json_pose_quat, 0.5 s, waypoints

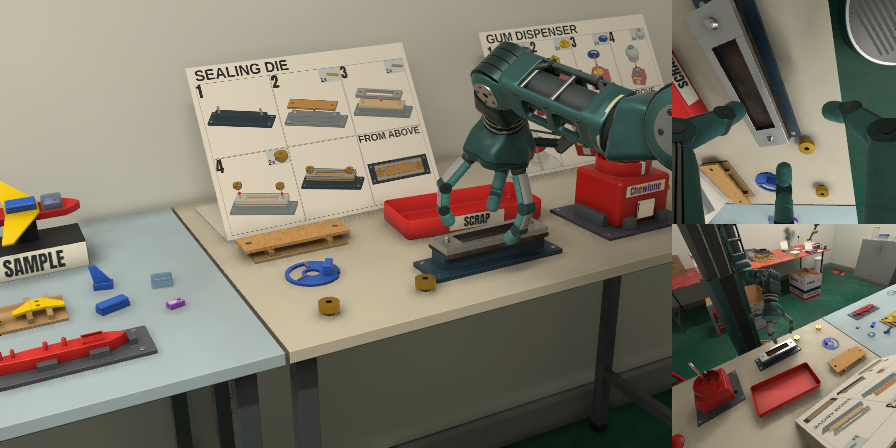R 442 -149 91, 19 -2 -98, -28 96 -8, 85, tips 0 -51 153, 44 25 153, -44 25 153. Base. Camera -109 801 517, 61 -70 -37, -76 -65 -4
{"arm": {"position": [0.442, -0.149, 0.091], "rotation": [0.094, -0.145, 0.985, -0.025], "gripper": 0.085, "thumb": [0.000, -0.051, 0.153], "index": [0.044, 0.025, 0.153], "middle": [-0.044, 0.025, 0.153]}, "base": [0.000, 0.000, 0.000]}

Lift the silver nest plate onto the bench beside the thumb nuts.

{"arm": {"position": [0.474, -0.204, 0.091], "rotation": [0.004, -0.045, 0.999, -0.001], "thumb": [0.000, -0.050, 0.152], "index": [0.043, 0.025, 0.153], "middle": [-0.043, 0.025, 0.153]}}
